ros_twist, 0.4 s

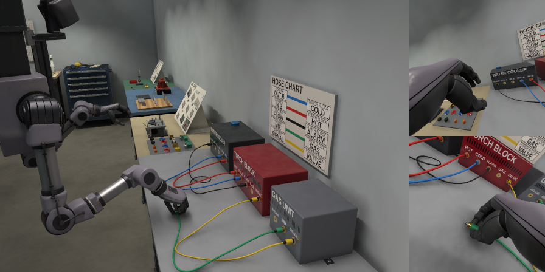R 443 -313 15, 8 13 -99, 93 -36 3, 10, tips 15 34 124, 22 59 125, 5 59 124, -11 40 64, -27 37 58. L 492 260 259, 58 -35 -73, -81 -12 -58, 41, tips 15 -19 124, 23 -75 125, 5 -74 125, -13 -75 122, -34 -75 109. Base. Camera -118 -1357 726, 53 78 -32, 82 -57 -3

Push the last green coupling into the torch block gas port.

right_twist: {linear: {x: 0.000, y: 0.001, z: 0.066}, angular: {x: 0.00, y: 0.00, z: 0.00}}
right_gripper: {position: 0.000}
right_thumb: {thumb_x: 0.002, thumb_y: 0.005, thumb_z: -0.003}
right_index: {index_x: 0.000, index_y: -0.004, index_z: -0.001}
right_middle: {middle_x: 0.000, middle_y: -0.004, middle_z: 0.000}
right_ring: {ring_x: 0.000, ring_y: 0.000, ring_z: -0.007}
right_little: {little_x: 0.000, little_y: 0.000, little_z: -0.008}
left_twist: {linear: {x: 0.000, y: 0.000, z: 0.000}, angular: {x: 0.00, y: 0.00, z: 0.00}}
left_gripper: {position: 0.041}
left_thumb: {thumb_x: 0.000, thumb_y: 0.000, thumb_z: 0.000}
left_index: {index_x: 0.000, index_y: 0.000, index_z: 0.000}
left_middle: {middle_x: 0.000, middle_y: 0.000, middle_z: 0.000}
left_ring: {ring_x: 0.000, ring_y: 0.000, ring_z: 0.000}
left_little: {little_x: 0.000, little_y: 0.000, little_z: 0.000}
cmd_vel: {linear: {x: 0.000, y: 0.000}, angular: {z: 0.000}}
